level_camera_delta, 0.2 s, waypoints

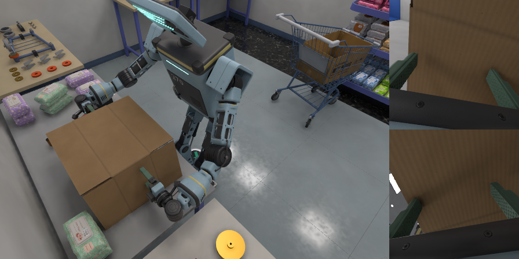R -546 914 930, 65 -2 -76, 1 100 -2, 110. L -227 916 564, -66 2 75, 3 100 0, 110. Base. Camera 1098, -1 73 68, 100 1 0

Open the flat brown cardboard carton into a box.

R505501495501500501500 L490496515500500504499 B500500500
